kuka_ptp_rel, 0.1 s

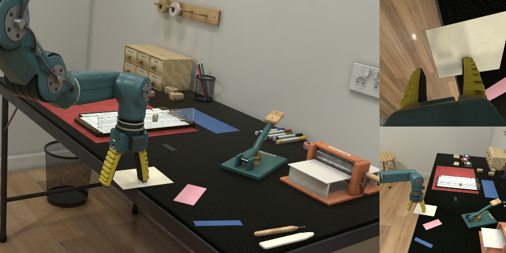R joints -32 -27 62 49 1 -85 -57, 309 125 6, -2 0 -100, 100 -2 -2, 80. Torso joints 495. Base. Camera -316 -891 533, 59 75 -30, 80 -59 12

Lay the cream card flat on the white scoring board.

PTP_REL {A1 -1.68, A2 -3.86, A3 0.55, A4 3.34, A5 -2.33, A6 3.34, A7 2.36}
GRIP(78.9)
